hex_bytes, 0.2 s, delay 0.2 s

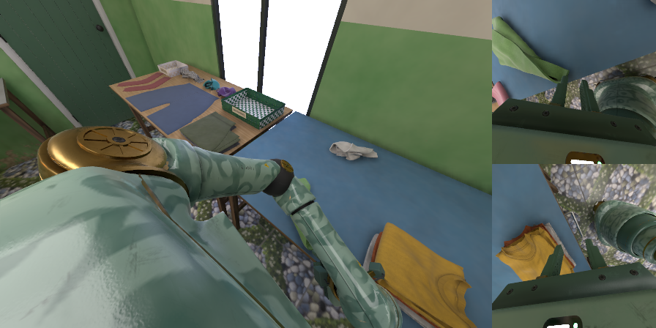R 409 444 -82, -1 100 -1, -83 -2 -56, 43. L 217 567 112, -1 85 52, 7 52 -85, 24. Base. Head 52 49. Camera 1377, 0 75 66, 100 0 0

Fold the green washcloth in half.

8008008008008008009C08047FC7EC7F57FF7F7C8E800800800800800
